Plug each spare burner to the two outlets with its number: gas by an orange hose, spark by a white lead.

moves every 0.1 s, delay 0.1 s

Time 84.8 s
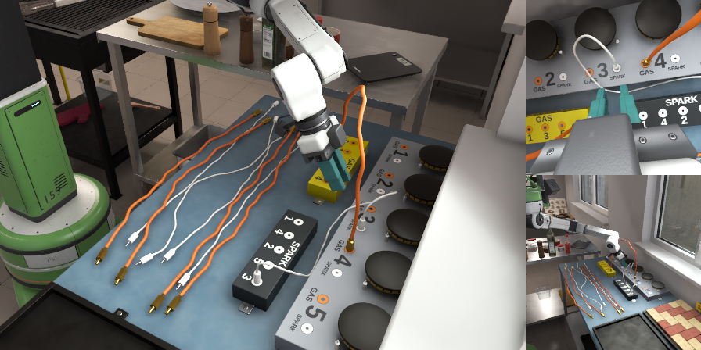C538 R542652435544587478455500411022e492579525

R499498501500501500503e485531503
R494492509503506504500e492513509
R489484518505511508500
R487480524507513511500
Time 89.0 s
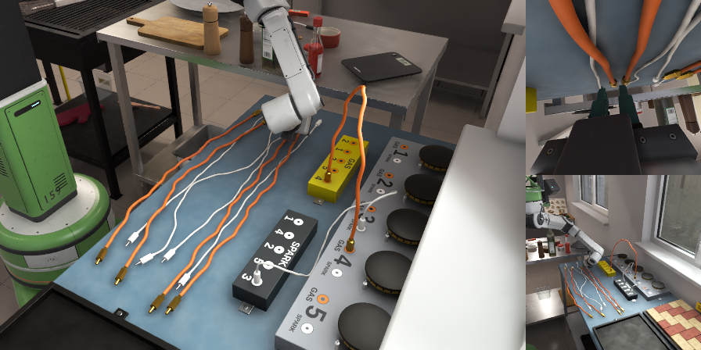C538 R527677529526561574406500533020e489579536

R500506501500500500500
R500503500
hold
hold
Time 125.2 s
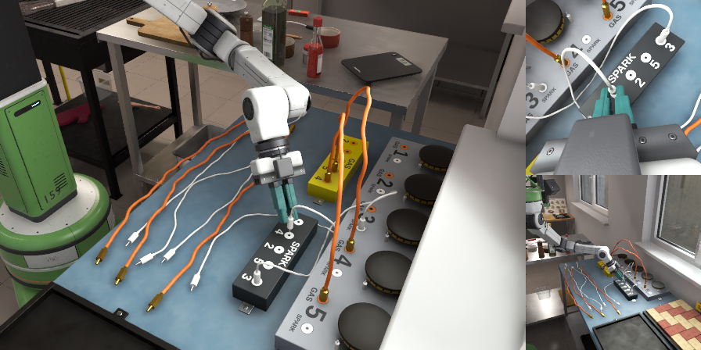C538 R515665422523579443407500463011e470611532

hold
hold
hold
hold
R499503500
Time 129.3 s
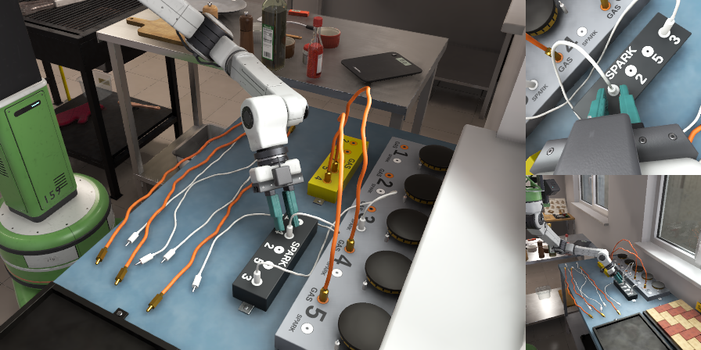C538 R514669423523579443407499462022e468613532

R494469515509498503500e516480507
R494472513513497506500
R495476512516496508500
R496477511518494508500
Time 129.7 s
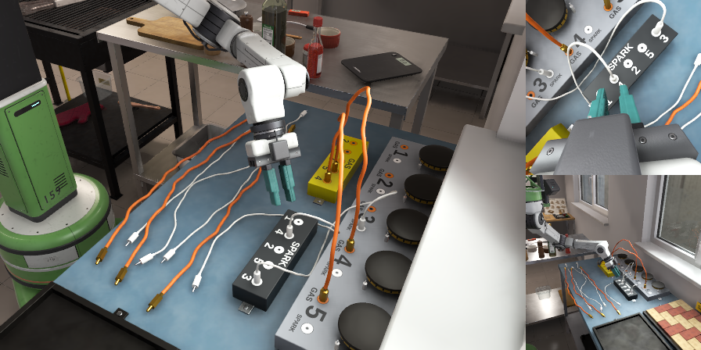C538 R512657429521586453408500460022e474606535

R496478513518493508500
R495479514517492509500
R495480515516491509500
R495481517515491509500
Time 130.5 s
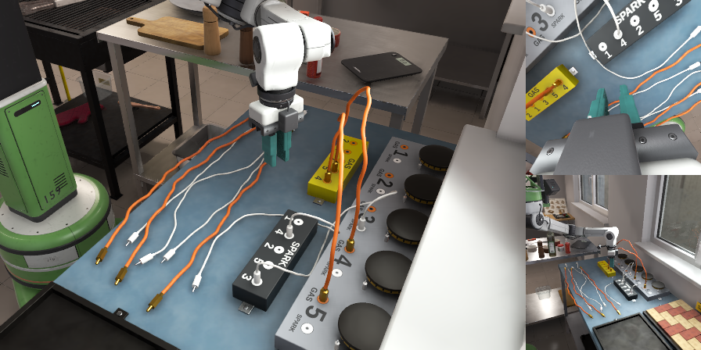C538 R509642441503600497420500441022e489588523

R488499519511487511500e506487497
R483500509510486511500e509482492
R479499499509485510500e510481485
R478500490508485510500e507488481
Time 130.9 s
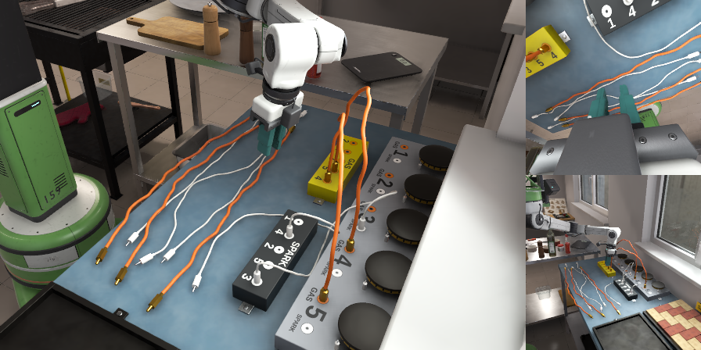C538 R504640449485598513434500425022e492582521

R480500487507484510500e503498480
R481500485506484511500e500504481
R482500484505483510500e501501484
R483500484504483510500e500502487
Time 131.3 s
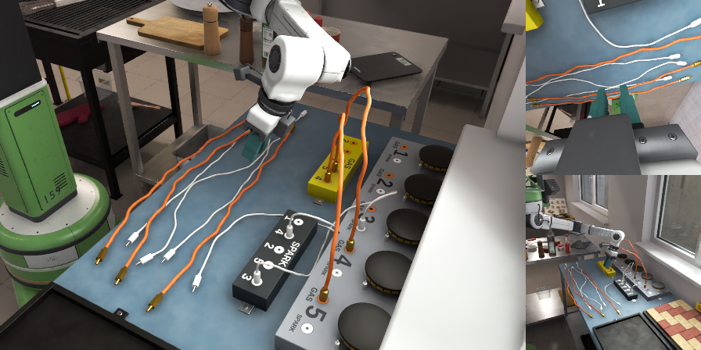C538 R495640444467593518453500412022e494580514

R484501485503482509500
R484502484503482509500
R485503484502482509500
R486505485501482508500
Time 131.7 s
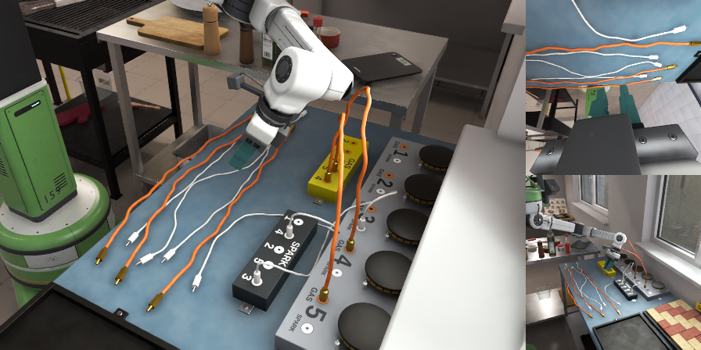C538 R488640438451586512477501403022e493583509

R487507486500481507500
R488508485500481507500
R489509485499481507500e491517506
R490510486499481507500
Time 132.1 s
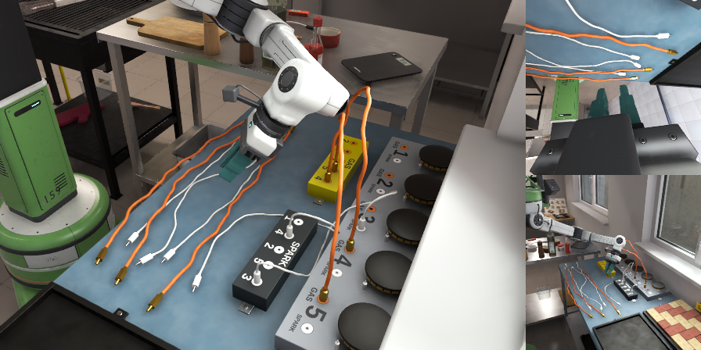C538 R483643432441581500500500400022e489591510

R491511488499481506500
R492512488498481505500e483526512
R492513488498480505500
R493513489498480504500
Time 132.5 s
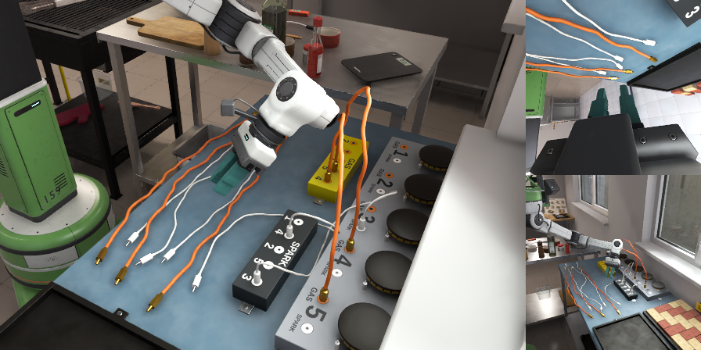C538 R479648426436574480530500405022e484599513

R494513490498480504500
R495513490497480503500
R495513490497480503500
R496514491498481503500
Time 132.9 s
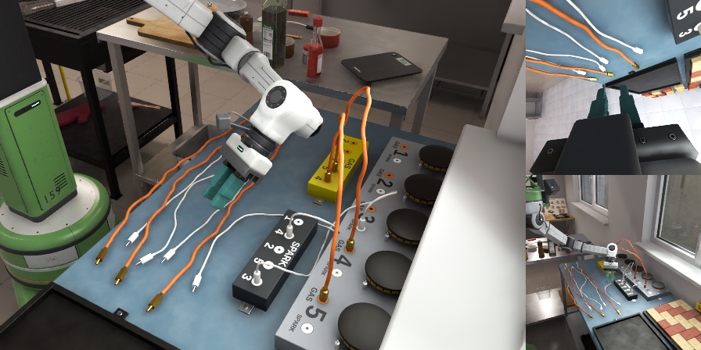C538 R477653422440570462554500416022e475609519

R496514492498481502500
R497514492497480502500e474519515
R497513492497480502500e473519514
R497514493498480501500
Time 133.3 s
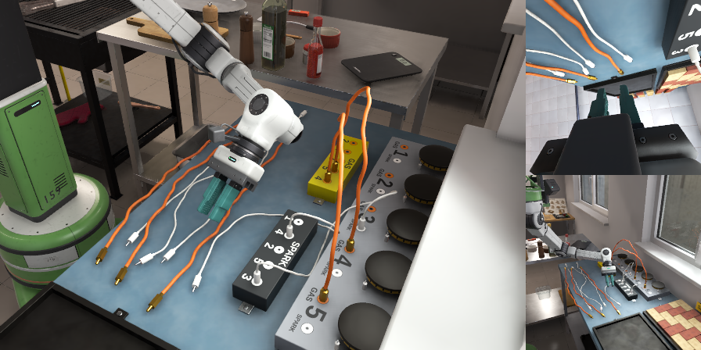C538 R475659418451566444575500434022e465618525

R497514493499480501500
R498513493498480501500
R498514493498480500500
R498514494499483500500
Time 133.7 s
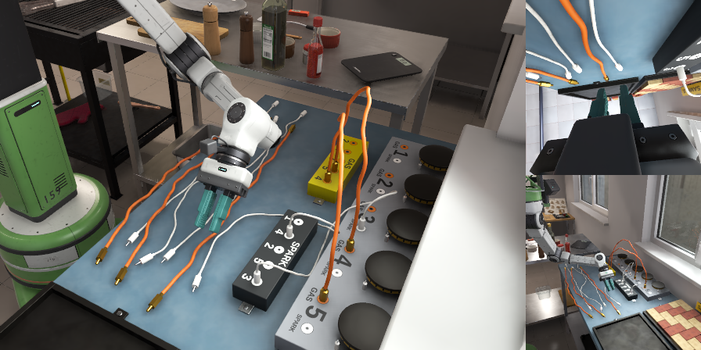C538 R474665415468564430591500458022e452626529

R499512495499487500500
R499507496499493500500
R499503498
hold
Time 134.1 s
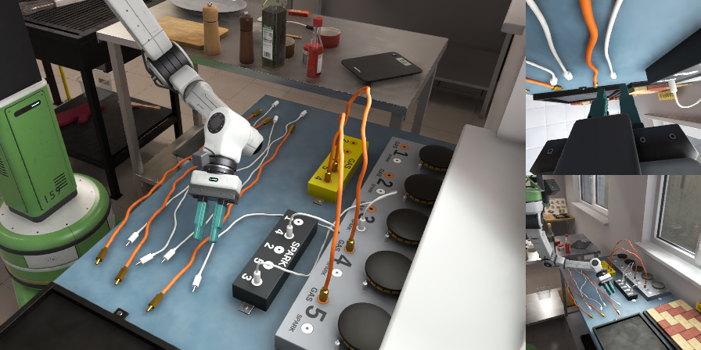C538 R473670412485562423598500480022e442631530

hold
hold
R496507486e504501489
R493514472500499500500e504503477
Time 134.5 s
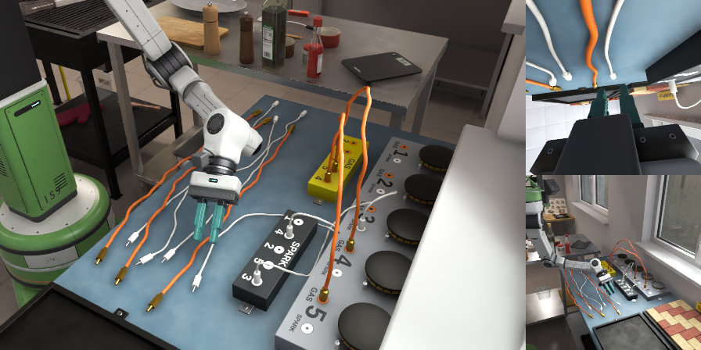C538 R474670412485562423598500480022e442631530

R492517467
R494516472
R496514480
R497512488
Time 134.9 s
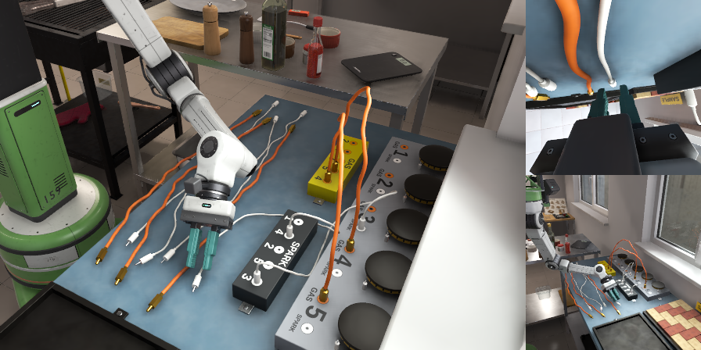C538 R471677400485562423598500481022e443632520

R500508495
R500505498
hold
hold
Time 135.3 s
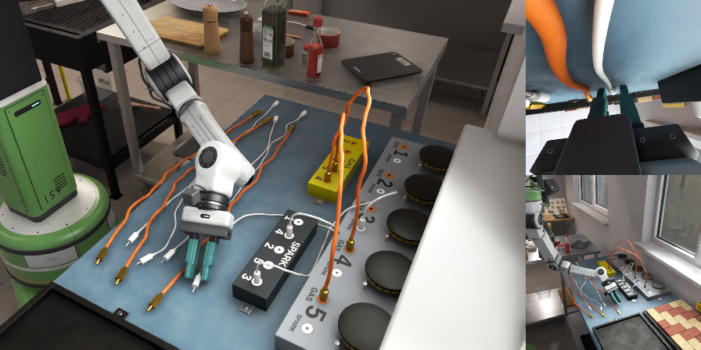C538 R470681398485562423598500481022e443633516

R500501500500500500478
hold
hold
hold
hold
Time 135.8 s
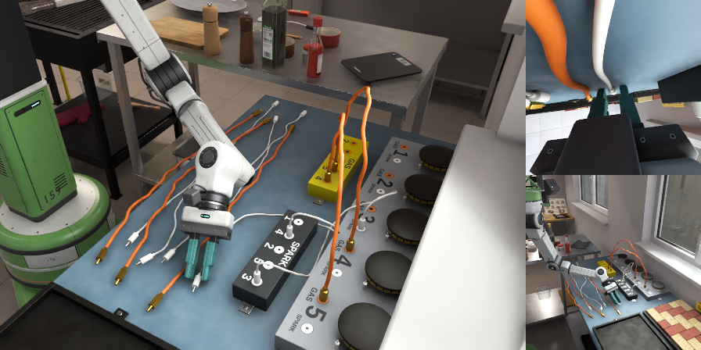C538 R470681398485562423598500481022e443633516

hold
hold
hold
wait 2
R500498500
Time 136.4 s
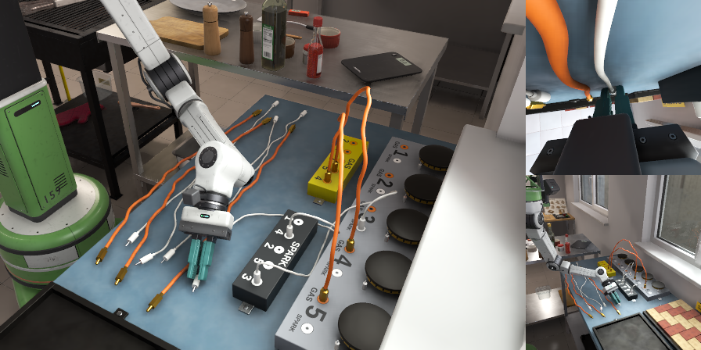C538 R470681398485562423598500481011e443633516

R500493500
R500483500502502498500
R500473500504504496500e522489505
R500464501507507492500
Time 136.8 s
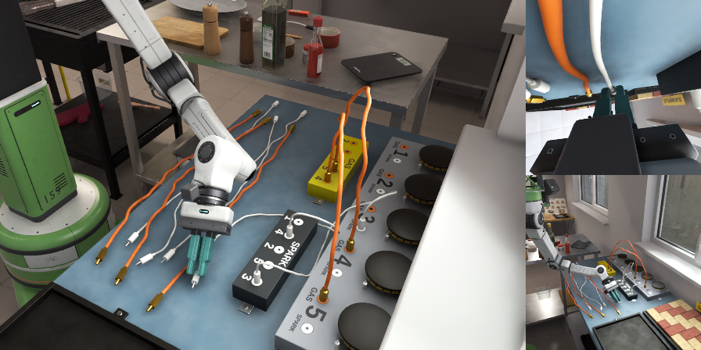C538 R470676398485563424598498479011e444632517

R499459502510510489500
R500456504511511487500
R500456507511511487500e543470495
R500458513511511487500e541468497
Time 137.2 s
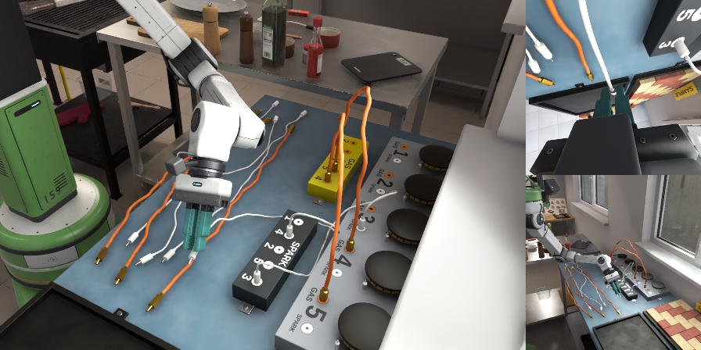C538 R470659399487575436593487466011e459624518

R500461519511511487500e537467499
R501469528511511487500e529470505
R502477535511511487500e523472511
R508488538512511488500e519475516
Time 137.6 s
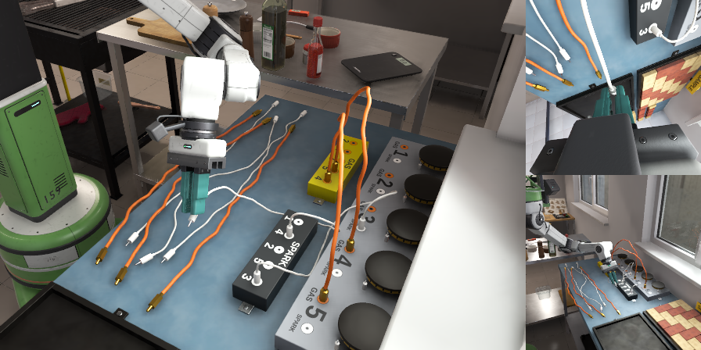C538 R471644408494586450583476449011e474611518

R515496537512511488500e517475515
R527500525512510487500e519473505
R537501510511511487500e521471492
R542501496511511487500e522470479
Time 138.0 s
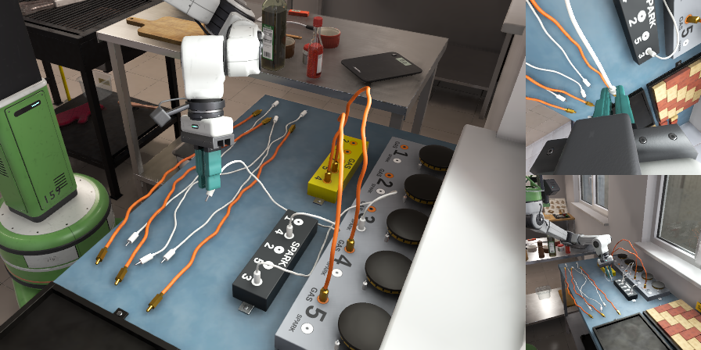C538 R479642420504594465569472433011e482600523

R543500489511511487500e520471472
R542500484511510487500e517473467
R541500482511510487500e514474464
R540499481511511486500e511475464
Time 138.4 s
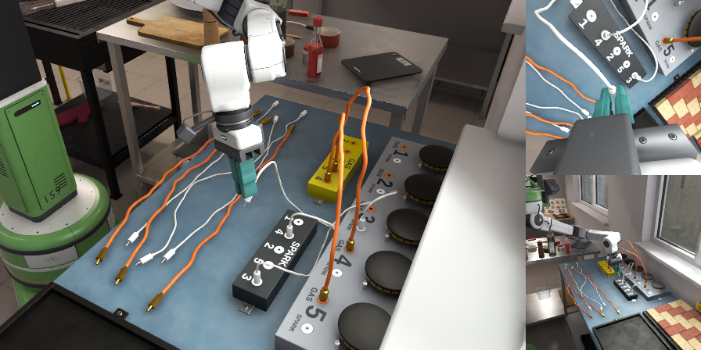C538 R497643416517596479552473419011e490588512

R539500480511511486500e508476464
R539502480511511487500e504480464
R539505481511511487500e501484464
R538509481511510486500e498487464
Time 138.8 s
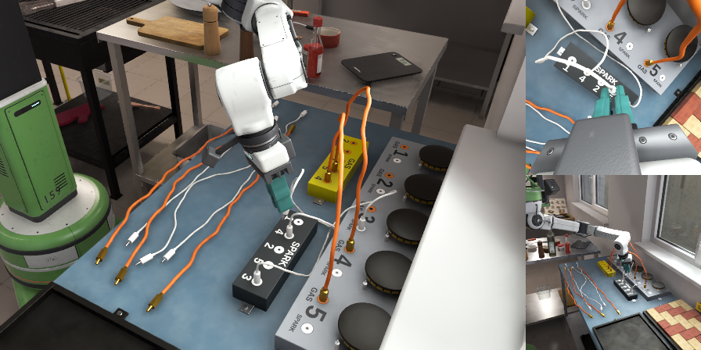C538 R513643407532594491534480408011e494578497

R538513481510510486500e495492464
R535519483510511487500e491499465
R532524485511511487500e488502466
R524532488511511487500
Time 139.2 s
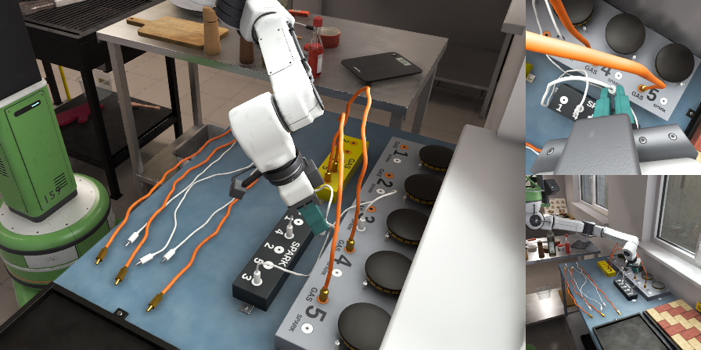C538 R529649400549587499516490402011e492575482

R517535491510510487500
R509532496506507491500
R503525499
R501515500500501499500
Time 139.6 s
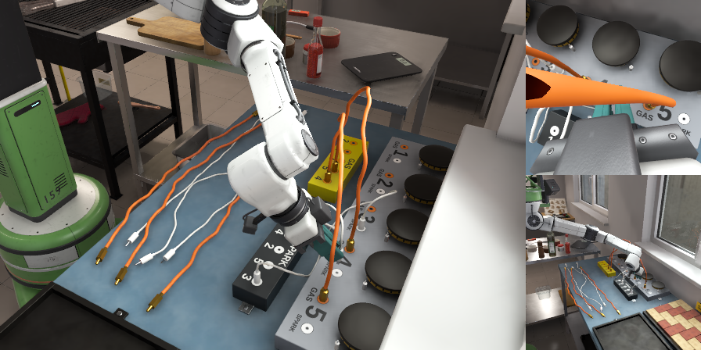C538 R535662397561579503504500400011e485580469

hold
hold
hold
hold
R499503500
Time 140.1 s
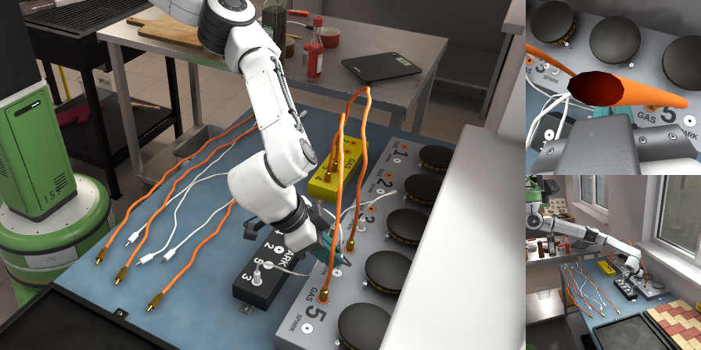C538 R535665397562579502503500400011e484582468

R499506500
R499507500
R499506501
R499506501
